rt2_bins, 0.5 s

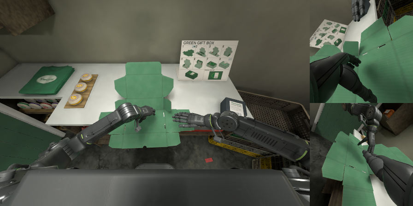R 345 -175 908, 8 19 -98, 37 91 21, 25, tips 46 87 62, 23 121 81, 4 129 85, -15 121 82, -33 101 74. L 410 47 882, 13 9 -99, -55 83 1, 81, tips 13 10 103, 18 -89 104, 5 -88 106, -11 -90 102, -23 -88 85. Base. Head 0 55. Camera 124 -1 1448, 57 0 -82, 0 -100 0

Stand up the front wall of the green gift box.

0 128 128 162 128 128 128 175 128 128 128 128 128 128 128 128 128 128 128 128 128 128 128 128 128 162 128 128 128 0 128 128 128 128 128 128 128 128 128 128 128 128 128 128 128 128 128 128 128 128
